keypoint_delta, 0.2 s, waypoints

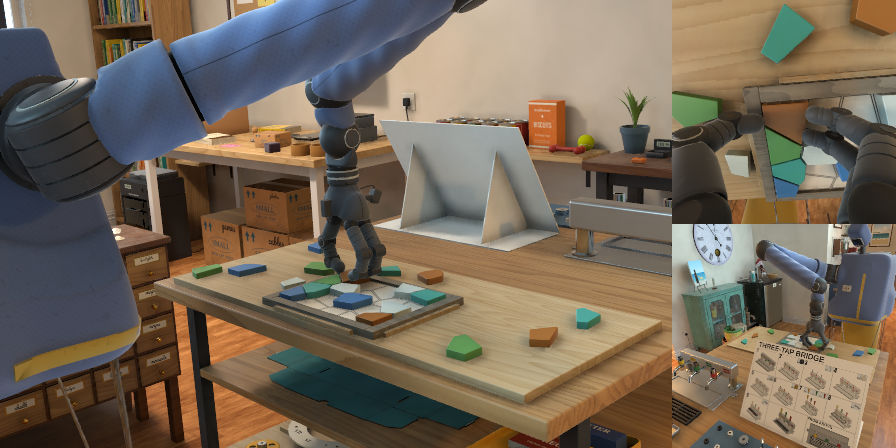R -3 465 1557, 1 100 -1, 55 -1 -83, 47, tips 0 -36 160, 15 35 161, -15 34 160. Camera 1341, -1 23 97, 100 6 0

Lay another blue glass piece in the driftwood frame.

R499484504497501504503501497t500500500i500500500m500500500
